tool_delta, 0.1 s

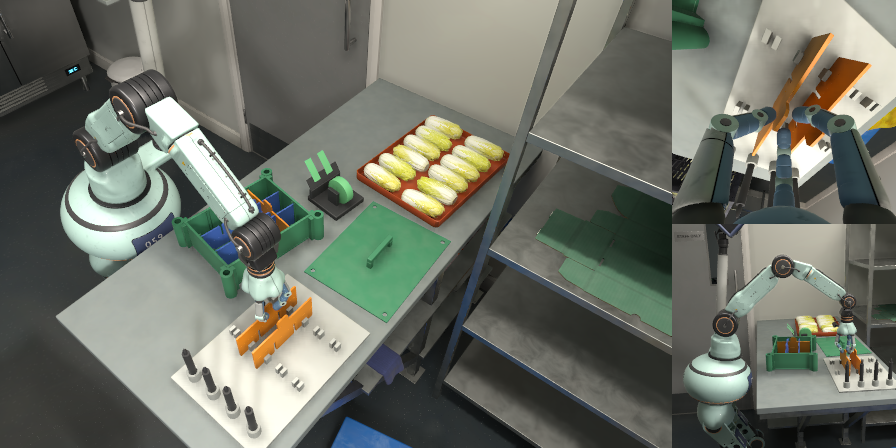R -153 1046 685, 0 100 0, 76 0 -65, 22, tips 0 -19 146, 17 10 146, -16 9 147. Base. Camera 1152, 0 74 67, 100 -1 0

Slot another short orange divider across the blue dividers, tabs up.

R500500504500500500492t500504500i496498500m504498500 B500500500
